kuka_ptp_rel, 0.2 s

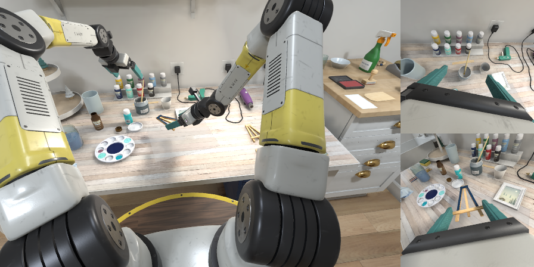R joints 14 46 17 114 114 23 11, 677 7 870, 50 61 -62, 78 -63 0, 83. L joints 25 52 37 66 146 -35 172, 881 207 1006, 58 -19 -79, -31 -95 0, 110. Camera -51 -10 1411, 76 -10 -65, -13 -99 0

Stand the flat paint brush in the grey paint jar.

R: PTP_REL {A1 -2.47, A2 3.95, A3 -3.82, A4 1.11, A5 6.97, A6 4.51, A7 -7.80}
R: GRIP(73.0)
L: GRIP(110.0)
